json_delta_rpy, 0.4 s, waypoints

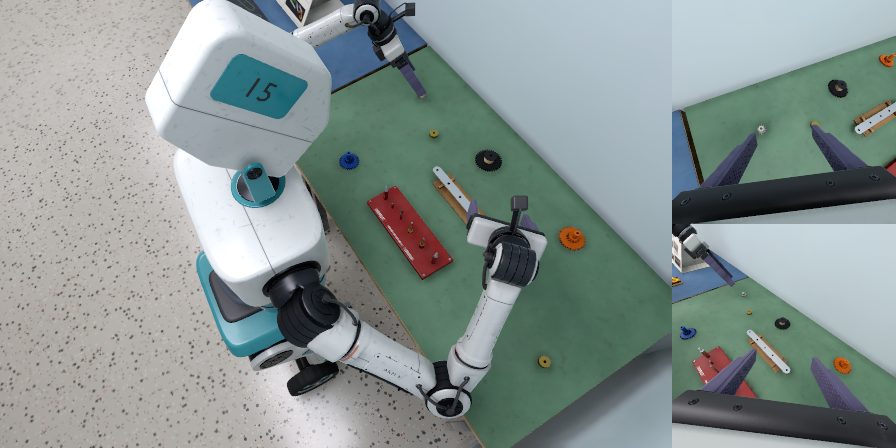R 505 -209 214, 50 53 -69, 69 -72 -4, 100. L 600 275 124, 42 -31 -85, -28 -94 20, 100. Base. Camera 55 -450 1056, 14 41 -90, 89 -45 -7

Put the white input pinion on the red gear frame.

{"right": {"position": {"x": 81.3, "y": -23.9, "z": -39.9}, "rotation": {"roll": -4.2, "pitch": 7.0, "yaw": -14.9}}, "left": {"position": {"x": 56.8, "y": 24.7, "z": -29.1}, "rotation": {"roll": 13.9, "pitch": 8.2, "yaw": 20.9}}}
